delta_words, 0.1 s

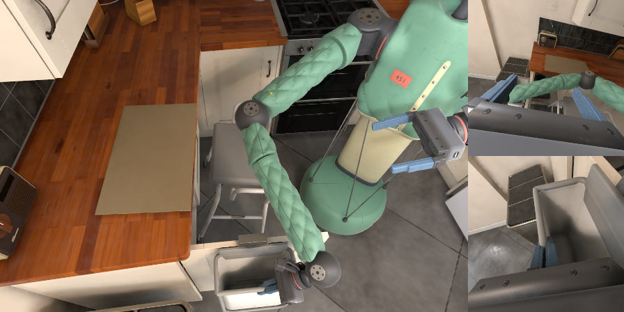R 75 889 145, -73 67 -13, -9 9 99, 3. L 334 475 366, -93 35 -3, -2 3 100, 110. Camera 1731, -1 81 58, 100 1 0

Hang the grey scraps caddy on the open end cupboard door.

R down 20 tipaway 4 tipleft 1 close 3 L right 0 tipaway 0
